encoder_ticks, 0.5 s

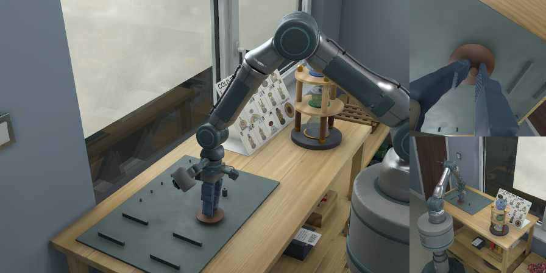R joints -22 46 103 20 30 -3, 541 247 39, -1 17 -98, -13 98 17, 16. Torso joints 205. Base. Camera -195 1255 946, 52 -72 -46, -82 -57 -4
1802,2570,3215,2271,2386,2012,16,205,0,0,2048

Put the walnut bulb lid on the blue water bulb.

1864,2425,3259,2228,2500,2005,10,205,0,0,2048
